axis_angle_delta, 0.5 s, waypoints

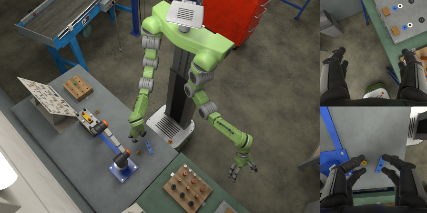R 499 81 134, -1 -1 -100, -100 10 0, 39, tips 19 -27 147, 18 28 147, -18 27 147, -18 -27 147. L 269 719 261, 17 47 -87, 91 -42 -5, 126, tips 18 74 147, 18 -74 147, -18 -74 147, -18 74 147. Base. Camera 845 541 1505, -39 -32 -86, -68 73 4

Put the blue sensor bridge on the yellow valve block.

right position: -2.7 7.8 -8.6; rotation: 0.04 -0.03 -1.00 17.7; gripper: 3.9; thumb: 0.0 0.1 0.0; index: 0.0 0.0 0.0; middle: 0.0 0.0 0.0; ring: 0.0 0.1 0.0
left position: 0.0 0.0 0.0; rotation: -0.75 -0.62 -0.23 0.1; index: 0.0 0.0 0.0; middle: 0.0 0.0 0.0
base: 0.0 0.0 0.0
